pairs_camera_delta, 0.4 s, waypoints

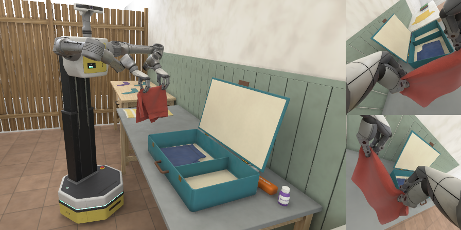R -193 -169 1553, 3 96 28, 96 5 -28, 3, tips 16 35 134, 26 54 136, 5 55 136, -11 51 130. L -74 -203 1679, 2 97 26, -78 -15 61, 2, tips 16 -34 134, 25 -52 135, 6 -53 136, -12 -53 133. Base. Camera 685, 5 -95 -30

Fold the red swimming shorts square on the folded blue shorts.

R: position x=+9 y=-4 z=-48 rotation rx=+0.7 ry=-9.0 rz=-2.2 grip=-3 thumb thumb_x=+7 thumb_y=+47 thumb_z=-24 index index_x=-8 index_y=-27 index_z=-15 middle middle_x=+1 middle_y=-15 middle_z=-9 ring ring_x=+0 ring_y=-4 ring_z=-2 | L: position x=-13 y=-11 z=-31 rotation rx=+0.9 ry=-8.5 rz=-2.5 grip=-2 thumb thumb_x=+7 thumb_y=-47 thumb_z=-24 index index_x=-7 index_y=+24 index_z=-13 middle middle_x=-1 middle_y=+15 middle_z=-9 ring ring_x=+0 ring_y=+2 ring_z=-1 | base forward=+0 left=+0 turn_left=+0.0
